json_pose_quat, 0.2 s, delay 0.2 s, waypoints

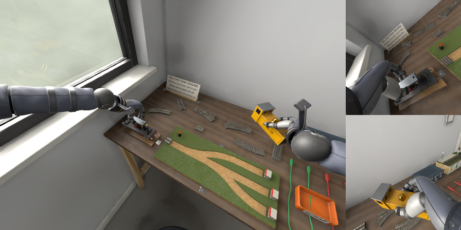R 503 -398 191, 74 20 -64, 26 -96 0, 41, tips 14 15 124, 21 70 125, 4 71 125, -12 71 122, -28 90 109. L 592 168 107, 0 0 -100, -85 52 0, 20, tips 15 -28 124, 24 -64 125, 6 -64 126, -9 -40 58, -21 -40 53. Base. Camera 132 0 613, 70 0 -72, 0 -100 0
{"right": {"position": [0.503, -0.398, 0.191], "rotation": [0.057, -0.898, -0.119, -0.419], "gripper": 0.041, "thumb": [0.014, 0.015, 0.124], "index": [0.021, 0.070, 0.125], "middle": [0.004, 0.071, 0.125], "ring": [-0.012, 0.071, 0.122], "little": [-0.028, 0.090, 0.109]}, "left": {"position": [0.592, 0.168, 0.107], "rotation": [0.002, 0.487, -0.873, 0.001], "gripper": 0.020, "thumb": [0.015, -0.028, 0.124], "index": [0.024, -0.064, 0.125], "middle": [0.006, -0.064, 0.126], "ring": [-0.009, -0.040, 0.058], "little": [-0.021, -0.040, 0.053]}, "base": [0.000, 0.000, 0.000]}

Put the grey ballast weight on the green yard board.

{"right": {"position": [0.503, -0.398, 0.192], "gripper": 0.027, "thumb": [0.013, 0.037, 0.120], "index": [0.021, 0.058, 0.123], "middle": [0.004, 0.063, 0.123], "ring": [-0.012, 0.067, 0.121], "little": [-0.027, 0.090, 0.109]}, "left": {"position": [0.552, 0.118, 0.137], "gripper": 0.006, "thumb": [0.017, -0.052, 0.116], "index": [0.022, -0.054, 0.122], "middle": [0.005, -0.051, 0.120], "ring": [-0.009, -0.041, 0.057], "little": [-0.021, -0.041, 0.052]}}
